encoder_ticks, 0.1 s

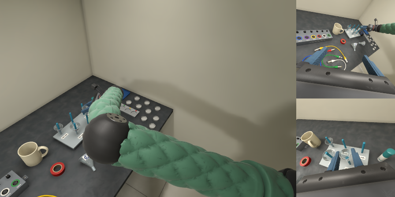R joints 112 -16 125 95 -51 -71 68, 948 -459 147, 77 27 -57, 33 -95 0, 34. L joints 49 33 -23 117 -105 79 14, 774 119 289, 42 -75 -52, -74 -61 29, 110. Torso joints 573. Camera 431 100 837, 21 -74 -64, -94 -34 8
3319,1862,3466,3128,1470,1235,2825,34,2600,2426,1790,3375,852,2947,2206,110,573

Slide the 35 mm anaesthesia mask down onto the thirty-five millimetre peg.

3296,1867,3475,3122,1492,1238,2807,29,2600,2426,1790,3375,851,2946,2205,110,573
